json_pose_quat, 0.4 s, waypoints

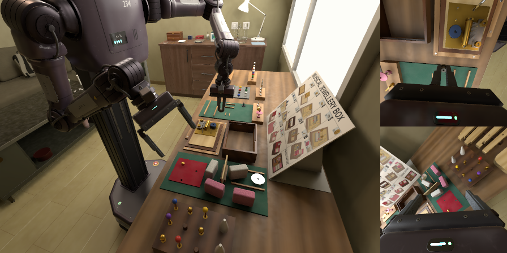R 439 -181 230, 56 7 -82, -36 -88 -32, 110. L 409 260 81, 0 0 -100, -98 -19 0, 11. Base. Camera 674 -489 550, -42 69 -59, 87 49 -5
{"right": {"position": [0.439, -0.181, 0.230], "rotation": [0.103, -0.928, 0.224, -0.278], "gripper": 0.110}, "left": {"position": [0.409, 0.260, 0.081], "rotation": [0.001, -0.772, 0.636, 0.001], "gripper": 0.011}, "base": [0.000, 0.000, 0.000]}

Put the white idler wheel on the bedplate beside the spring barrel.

{"right": {"position": [0.439, -0.182, 0.230]}, "left": {"position": [0.411, 0.162, 0.080], "rotation": [0.001, -0.771, 0.636, 0.000], "gripper": 0.007}}
